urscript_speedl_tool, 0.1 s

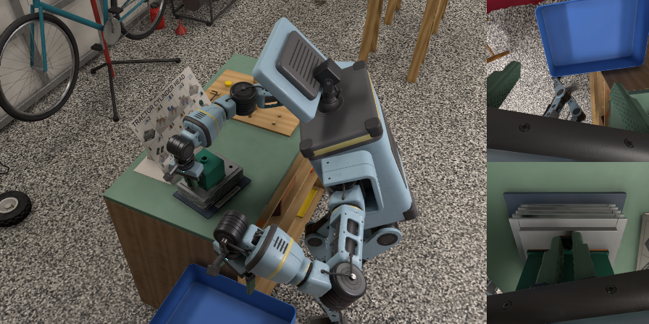R -234 1299 1201, 8 99 9, -89 3 46, 13. L -62 1142 714, 0 100 0, -66 0 75, 110. Base. Camera 1399, -3 70 71, 100 4 0

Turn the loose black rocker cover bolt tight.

speedl(in_tool([-0.001, -0.005, 0.002, 0.02, 0.00, -1.08]), a=5) # right
rq_move(225) # right
speedl(in_tool([0.000, 0.000, 0.000, 0.00, 0.00, 0.00]), a=5) # left
rq_move(0) # left
set_base([0.000, 0.000, 0.00])
